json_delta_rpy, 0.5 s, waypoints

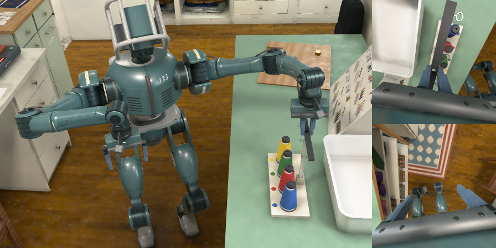R 392 -140 209, 0 0 -100, 0 -100 0, 110. L 514 454 266, 2 5 -100, -38 -92 -5, 17. Base. Camera 1418 -154 1168, -76 17 -63, 27 96 -7

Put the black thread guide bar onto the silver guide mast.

{"right": {"position": {"x": 0.0, "y": -0.1, "z": 0.0}}, "left": {"position": {"x": 1.1, "y": 0.1, "z": -12.9}, "rotation": {"roll": 0.1, "pitch": 0.0, "yaw": 0.0}, "grip": 0.00}}
